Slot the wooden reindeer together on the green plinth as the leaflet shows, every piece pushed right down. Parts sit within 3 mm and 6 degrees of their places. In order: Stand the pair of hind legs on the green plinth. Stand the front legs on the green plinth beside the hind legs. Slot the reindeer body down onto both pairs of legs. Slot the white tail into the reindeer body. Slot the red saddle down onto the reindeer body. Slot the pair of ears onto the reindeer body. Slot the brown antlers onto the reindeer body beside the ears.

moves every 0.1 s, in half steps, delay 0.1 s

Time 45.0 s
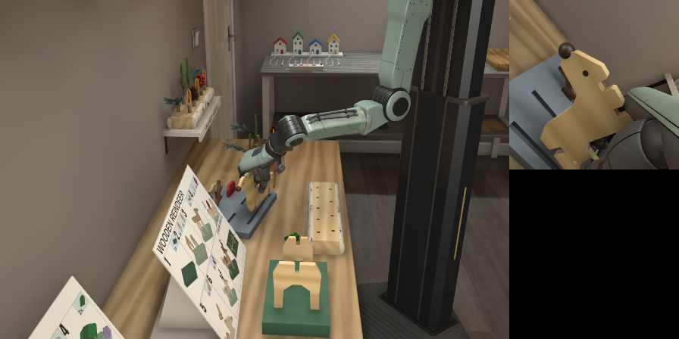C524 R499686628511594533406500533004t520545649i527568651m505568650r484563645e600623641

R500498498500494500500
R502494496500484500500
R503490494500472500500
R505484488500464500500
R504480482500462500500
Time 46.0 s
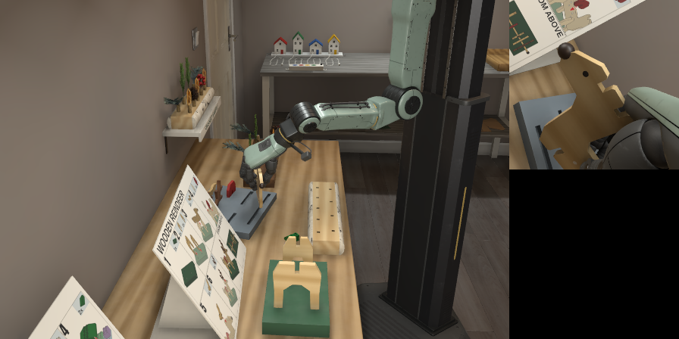C524 R500677619492593535403500477004t520545649i528568651m505568650r483564645e611624647

R507472467500462500500
R507474467500462498500
R507474465498462498500
R507472463498462500500
R507472461500462500500
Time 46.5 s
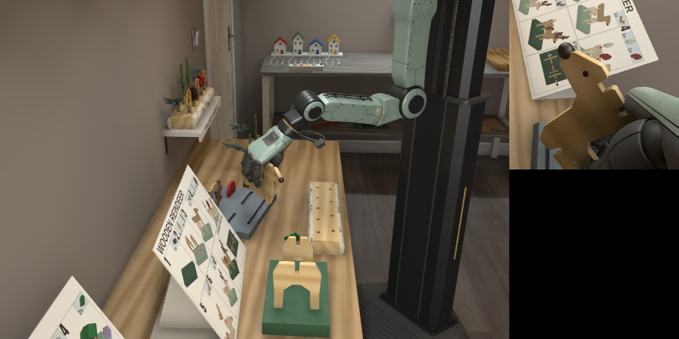C524 R502670610481593530415500447004t520545649i528568651m505568650r483564645e614624648

R509474459500462500500t499514495i499490496r501498499
R509474459500462500500
R509476461500462500500
R509476459498462498500
R509476459498462498500
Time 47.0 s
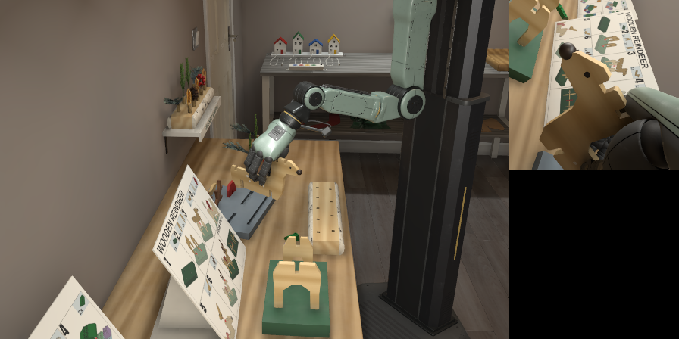C524 R504663598470593522440500420004t519544649i527568650m505568650r484564645e613624647

R509476459500462500500
R508478457500462500500
R508480457500462498500
R508482457500462498500
R508482457498462498500
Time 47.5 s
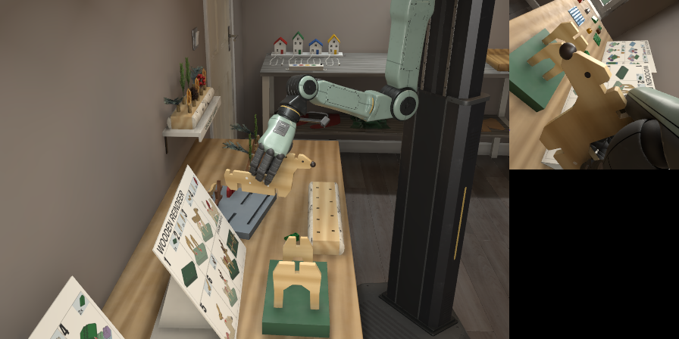C524 R506656585464593509477500403004t519544649i527568650m505568650r484564645e605624644

R508482457498462498500
R510482457500462500500
R510484457500462500500
R510486457500462498500
R508486455500462498500
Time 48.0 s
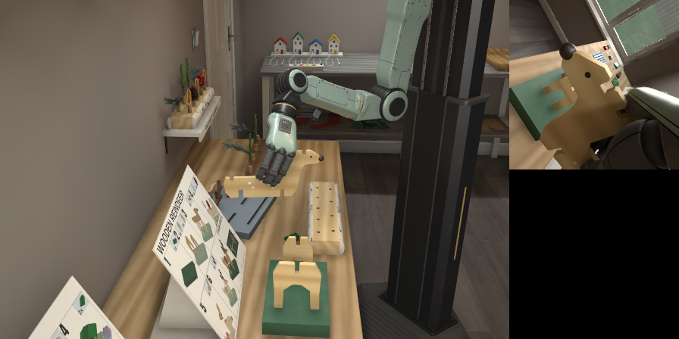C524 R509652572463593495514500401004t519544649i527568650m505568650r484564645e595623639

R508488455498462498500
R508490455498462498500
R508490455500462500500
R510492455500462500500
R510494455500462498500
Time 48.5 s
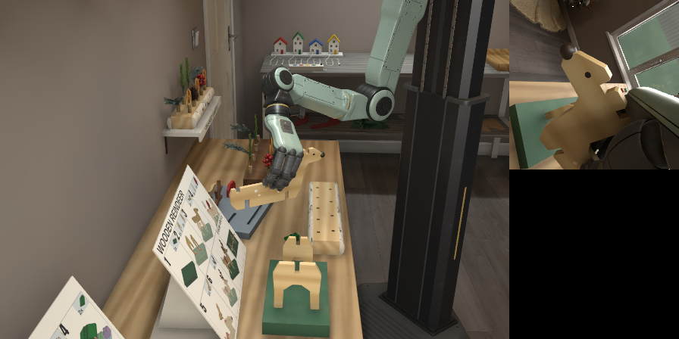C524 R511649560467593483546500411004t519544649i527568650m505568650r484564645e586620634

R510494455500462498500
R508496455498464500500
R510498455498462500500
R510500457500462498500
R510500455500462498500
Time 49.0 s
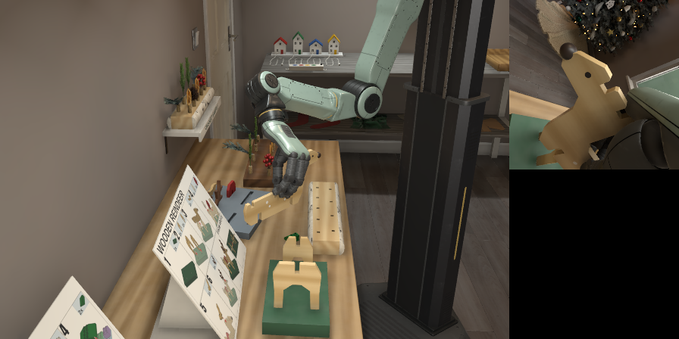C524 R515649546477593471577499437004t519544649i527568650m505568650r484564645e572614622

R510504455500462500500
R510506455500462500500
R512508455500462498500
R510510455500462498500
R510512457500462500500
